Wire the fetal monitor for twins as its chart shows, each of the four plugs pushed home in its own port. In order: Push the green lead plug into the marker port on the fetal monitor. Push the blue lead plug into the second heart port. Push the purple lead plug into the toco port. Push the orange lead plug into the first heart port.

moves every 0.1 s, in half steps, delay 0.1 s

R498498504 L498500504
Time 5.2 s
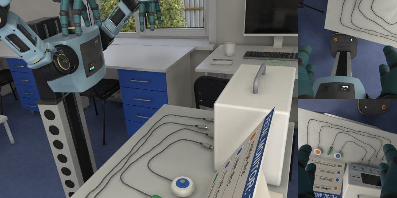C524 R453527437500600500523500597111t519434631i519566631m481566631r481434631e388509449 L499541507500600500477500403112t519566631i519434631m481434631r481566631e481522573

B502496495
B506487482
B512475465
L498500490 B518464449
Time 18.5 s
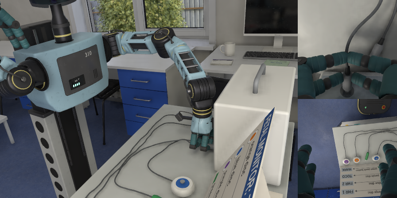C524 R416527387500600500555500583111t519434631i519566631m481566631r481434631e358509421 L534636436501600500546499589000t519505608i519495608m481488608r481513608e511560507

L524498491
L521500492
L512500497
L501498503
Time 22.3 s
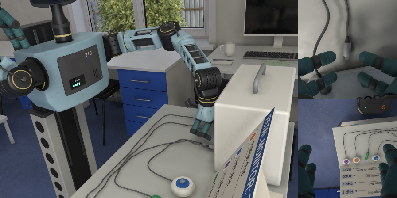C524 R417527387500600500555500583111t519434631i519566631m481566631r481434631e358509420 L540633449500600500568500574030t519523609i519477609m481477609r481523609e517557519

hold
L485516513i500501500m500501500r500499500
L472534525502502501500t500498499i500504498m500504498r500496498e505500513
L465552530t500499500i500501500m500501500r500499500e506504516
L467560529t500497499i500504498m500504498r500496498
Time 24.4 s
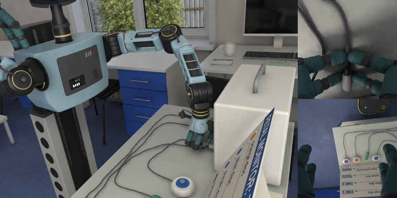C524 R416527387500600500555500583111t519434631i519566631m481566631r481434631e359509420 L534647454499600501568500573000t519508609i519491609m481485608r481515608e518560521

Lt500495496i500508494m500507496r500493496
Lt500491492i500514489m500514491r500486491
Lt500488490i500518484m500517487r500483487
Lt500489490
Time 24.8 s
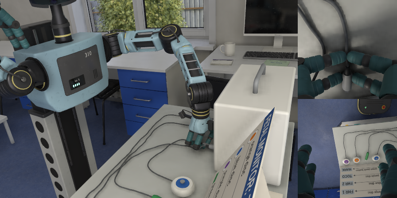C524 R416527387500600500555500583111t519434631i519566631m481566631r481434631e359509420 L534647454499600501568500573000t519507609i519492609m481487607r481513608e518560521

Li500516486r500484488
Lt500490492m500515489
Li500515487
L499492502
L499478502
L499454502
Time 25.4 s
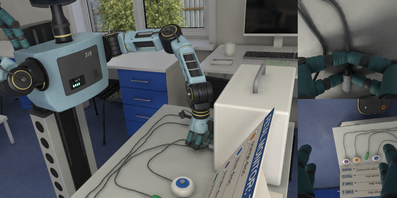C524 R416527387500600500555500583111t519434631i519566631m481566631r481434631e358509421 L534647454499600501568500573000t519505608i519494608m481488607r481513607e518560521

L500432504
L508416517498494499500
L520414535498488499500
L540432563498478499500
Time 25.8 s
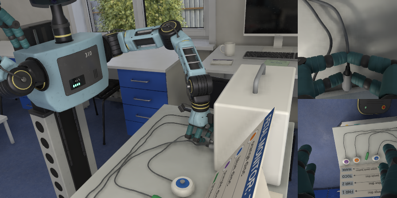C524 R416527387500600500555500583111t519434631i519566631m481566631r481434631e358509421 L535638454499600501568500573000t519505608i519494608m481488607r481513608e519555524

L557460589498468499500
L568492598499464497500
L569514592499466497500
L554532565499476497500
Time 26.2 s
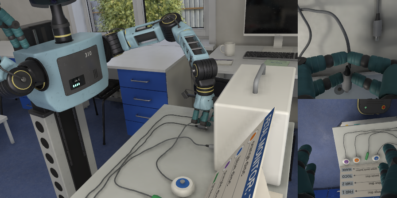C524 R416527387500600500555500583111t519434631i519566631m481566631r481434631e358509420 L542630465500600500557500582000t519505608i519494608m481488607r481513608e520551535

L538540537501484498500
L520532515
hold
hold
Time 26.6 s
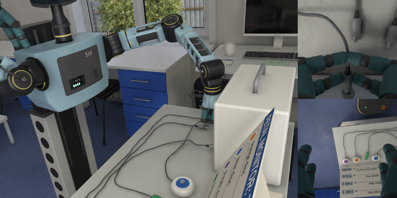C524 R417527388500600500555500583111t519434631i519566631m481566631r481434631e358509420 L549636473501600500547500588000t519505608i519494608m481488607r481513608e522553540

L499502502
hold
L499500502
hold
hold
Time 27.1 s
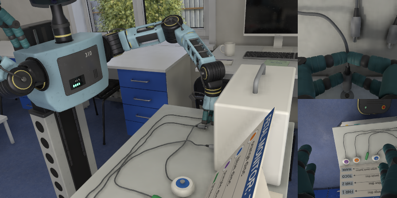C524 R417527387500600500555500583111t519434631i519566631m481566631r481434631e358509421 L550637473501600500547499588000t519505608i519494608m481488607r481513608e522554539

hold
L500498500
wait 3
L505498498498498499500
L511498494498496499500
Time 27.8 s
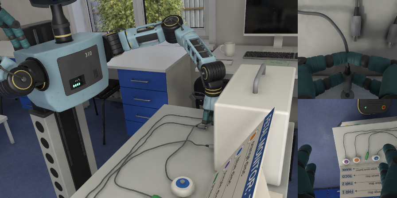C524 R417527387500600500555500583111t519434631i519566631m481566631r481434631e358509421 L550637473501600500547499588000t519505608i519494607m481488607r481513608e522554539

L515498491
L515498491
L515498491
L517498492
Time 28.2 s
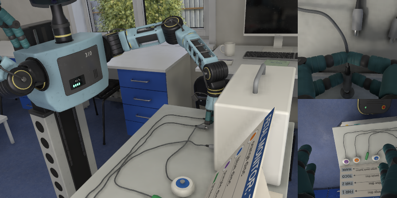C524 R417527387500600500555500583111t519434631i519566631m481566631r481434631e358509421 L552636472501600500545500589000t519505608i519494607m481488607r481513608e522555538

L519498491
L522498490
L520498489
L517500492500500500500
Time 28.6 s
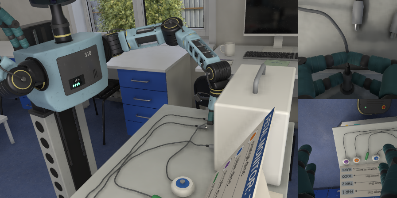C524 R416527388500600500555500583111t519434631i519566631m481566631r481434631e359509420 L555636471501600499545500589000t519505608i519495607m481488607r481513608e521556535

L505500498
L496500505
L494500504
hold
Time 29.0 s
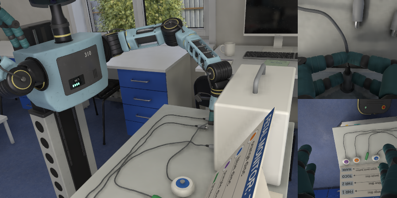C524 R416527388500600500555500583111t519434631i519566631m481566631r481434631e359509420 L555636470502600499545500589000t519505608i519495607m481488607r481513608e521556535

hold
hold
hold
hold
hold
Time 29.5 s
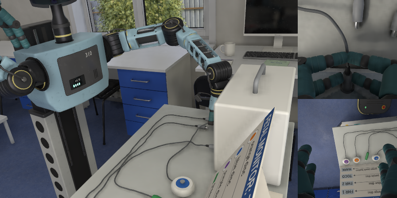C524 R417527387500600500555500583111t519434631i519566631m481566631r481434631e358509421 L555636470501600499545500589000t519505608i519495607m481488607r481513608e522556535

Lt500497495i500508492m500510492r500490492
Lt500509500i500494499m500499499r500501498
Lt500514501i500484502m500490502r500509501
Lt500517502i500482502m500489502r500510501
Li500484502m500489502r500510502
Li500493501m500495501r500505501
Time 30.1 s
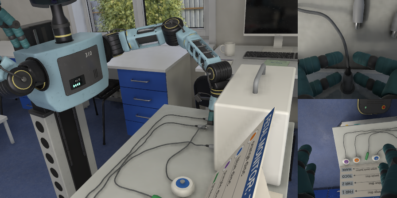C524 R416527387500600500555500583111t519434631i519566631m481566631r481434631e358509421 L555636470501600500545500589018t519517609i519483609m481481608r481519608e521556535

Lt500502500i500498500r500501500
L498496504
L494480508r500499500
L487462519
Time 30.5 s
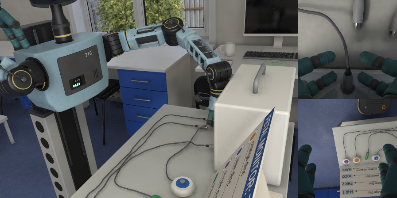C524 R417527387500600500555500583111t519434631i519566631m481566631r481434631e358509421 L555636470501600500545500589031t519524609i519476609m481476609r481523609e521556535

L485456550499502502500e499466552
L483464582499504502500
L485484607e497486601
L489504615501504503500e494508607
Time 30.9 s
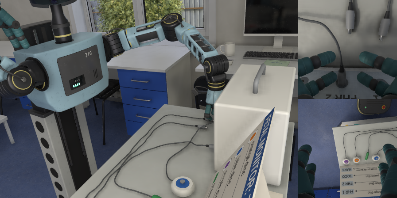C524 R416527387500600500555500583111t519434631i519566631m481566631r481434631e358509421 L553631476501600499546500589031t519524609i519476609m481476609r481523609e521551543

L491518599e493518591
L495524576
L495518546
L498510525
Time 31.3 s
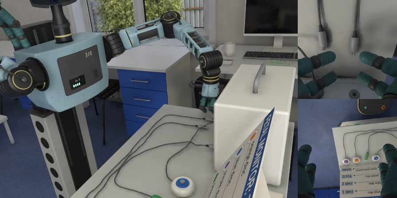C524 R417527388500600500555500583111t519434631i519566631m481566631r481434631e359509420 L552632492501600499548501588031t519524609i519476609m481476609r481523609e520552558

hold
hold
hold
hold
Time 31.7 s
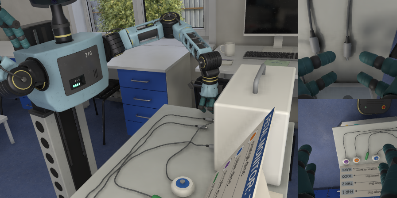C524 R417527387500600500555500583111t519434631i519566631m481566631r481434631e359509420 L551634495500600500548500588031t519524609i519476609m481476609r481523609e520553560

L483516508501500503500m500501500e500516509
L467532516t500498499i500504498m500504498r500497498e499528522
L460552522501500503500t500497500i500503500m500503500r500498500e500532520
L462560522501500503500t500497499i500504498m500504498r500496498
L474560515t500498501i500501501m500501501r500499501
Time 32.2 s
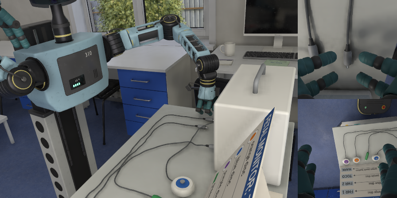C524 R417527387500600500555500583111t519434631i519566631m481566631r481434631e358509420 L548638496499600500548500588027t519522608i519479608m481479608r481521608e520556563

L483550508t500497499i500504498m500505498r500496498
L492534503t500500501i500499501m500500501r500501501
Li500500501r500500501
hold
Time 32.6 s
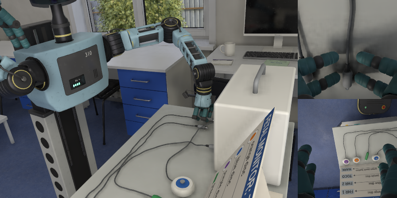C524 R417527387500600500555500583111t519434631i519566631m481566631r481434631e358509420 L545646498498600501548500588022t519519608i519481608m481482608r481519608e520559563

Lt500495500i500504501m500504501r500496501
Li500505500
Li500505500r500496501
Lt500495500i500505500m500504501r500496501
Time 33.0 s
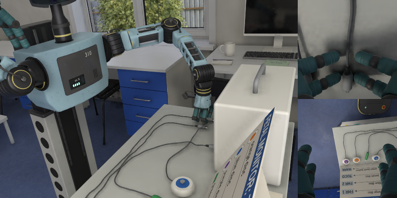C524 R416527388500600500555500583111t519434631i519566631m481566631r481434631e358509420 L545647498498600500548500588017t519517609i519483609m481484609r481517608e520560563

Lt500495500i500505500m500504501r500496501
Lt500495500i500505500m500499500r500501500
Lt500495500i500505500m500499500r500502500
Lt500495500i500505500
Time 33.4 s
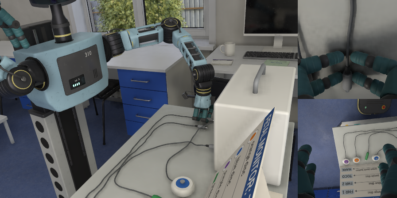C524 R416527387500600500555500583111t519434631i519566631m481566631r481434631e358509420 L545646498498600500548501588006t519511609i519488609m481486609r481515609e520560563

Lt500495500i500505500
Lt500495500i500505500
Lt500495500i500505500
Lt500497498i500504497m500504498r500496498
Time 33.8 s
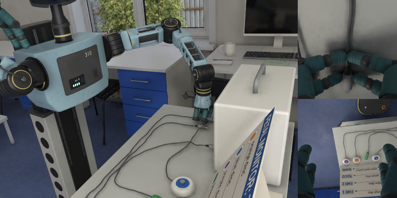C524 R416527387500600500555500583111t519434631i519566631m481566631r481434631e359509420 L545647498498600500548501588000t519507610i519492610m481485609r481516608e520560563

Lt500493494i500511491m500511493r500488493
Lt500489490i500517485m500517488r500483488
Lt500489489i500517484m500516487r500483487
Lt500490491i500516486
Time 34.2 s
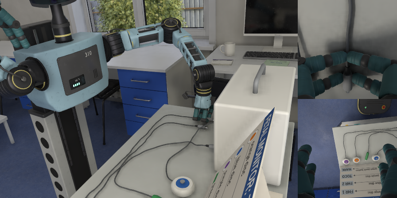C524 R417527387500600500555500583111t519434631i519566631m481566631r481434631e359509420 L545647498498600500548501588000t519505609i519493609m481488608r481513607e520560563

Lr500485488
hold
L499492502
L499478502
L499456502
L498434499
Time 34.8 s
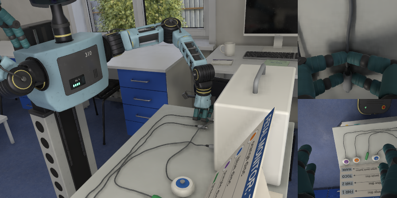C524 R417527387500600500555500583111t519434631i519566631m481566631r481434631e358509420 L545646498498600500548500588000t519505608i519494608m481488607r481513607e520559563

L495418487
L490414467
L483432435501500498500
L475456404
